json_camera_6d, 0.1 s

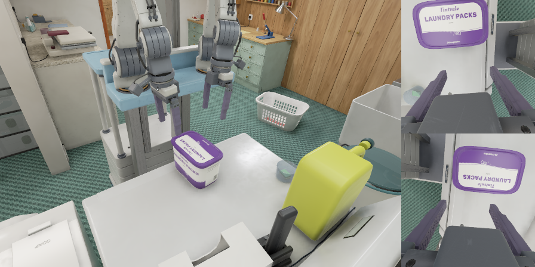R -94 -28 706, 5 77 63, 62 47 -63, 80. L 45 -79 787, -11 85 51, -63 -46 63, 80. Camera 595, 3 -82 -58
{"right": {"position": [-0.094, -0.028, 0.706], "rotation": [0.783, -0.422, 0.457, 0.620, 0.470, -0.628], "gripper": 0.080}, "left": {"position": [0.045, -0.079, 0.787], "rotation": [-0.770, 0.251, -0.587, -0.627, -0.463, 0.626], "gripper": 0.080}}

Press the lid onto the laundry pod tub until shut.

{"done": true}
